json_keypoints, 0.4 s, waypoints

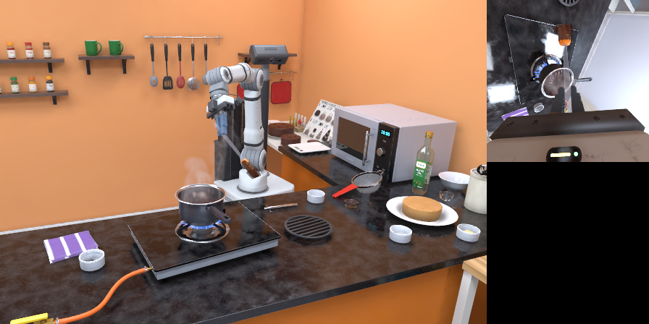R 438 -397 365, 58 -25 -78, 81 23 53, 11. Base. Camera 1650 -1088 740, -79 51 -33, 54 84 2
{"arm": {"points": [368.6, -366.9, 458.6, 425.5, -400.3, 357.2, 450.7, -393.2, 373.7]}, "base": [0.0, 0.0, 0.000]}

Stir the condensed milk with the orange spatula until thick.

{"arm": {"points": [329.1, -327.2, 408.9, 400.3, -346.8, 313.7, 414.2, -351.7, 327.2]}, "base": [0.1, 0.0, 0.000]}
